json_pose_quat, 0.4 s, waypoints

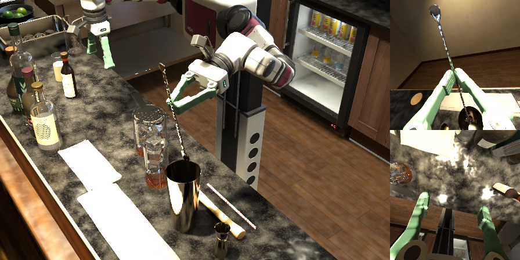R 518 54 239, 0 0 -100, 0 -100 0, 100. L 588 564 370, 95 20 -22, 21 -98 0, 1. Camera 1030 1240 904, -47 -65 -59, -81 59 0
{"right": {"position": [0.518, 0.054, 0.239], "rotation": [0.000, -1.000, 0.000, 0.000], "gripper": 0.100}, "left": {"position": [0.588, 0.564, 0.370], "rotation": [0.067, -0.777, -0.081, -0.620], "gripper": 0.001}}

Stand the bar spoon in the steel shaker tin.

{"left": {"position": [0.588, 0.564, 0.320], "rotation": [0.066, -0.779, -0.078, -0.619], "gripper": 0.000}}
